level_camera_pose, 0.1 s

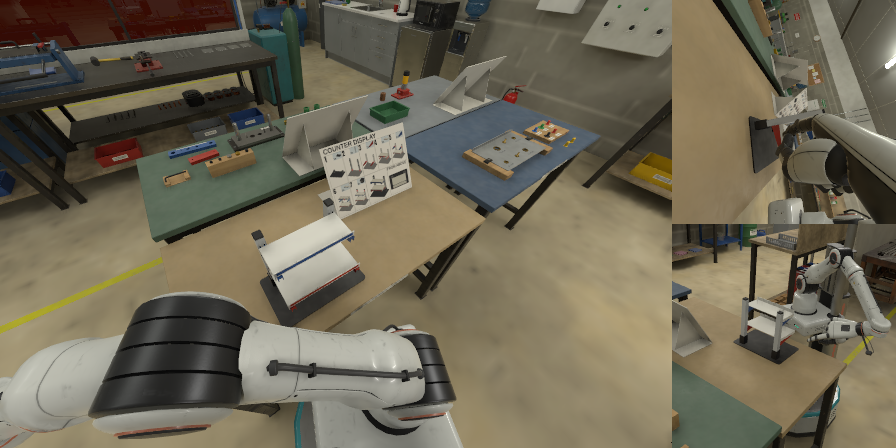R -303 614 155, 67 74 4, 23 -26 94, 0, tips 46 111 134, 40 156 172, 7 57 91, -14 53 84, -31 53 77. Base. Head -11 49. Camera 756, 0 76 65, 100 0 0
R424654289567574504523474594000t500500500i500500500m500500500r500500500l500500500 B500500500 E500500

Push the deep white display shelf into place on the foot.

R423653287567574503523474594000l501500500
